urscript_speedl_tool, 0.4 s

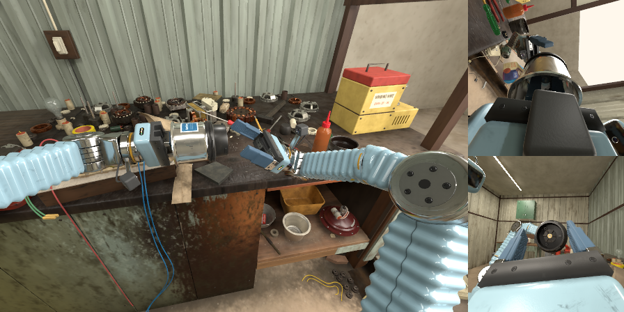R 20 224 393, -75 -59 -31, -23 -21 95, 79. L -72 225 380, 98 0 18, 7 -92 -38, 20. Camera 416, 0 57 82, 100 0 0

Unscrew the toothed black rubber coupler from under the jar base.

speedl(in_tool([-0.001, 0.002, 0.001, -0.07, -0.24, 0.63]), a=5) # right
rq_move(39) # right
speedl(in_tool([0.000, 0.001, 0.001, -0.01, 0.00, 0.78]), a=5) # left
rq_move(255) # left
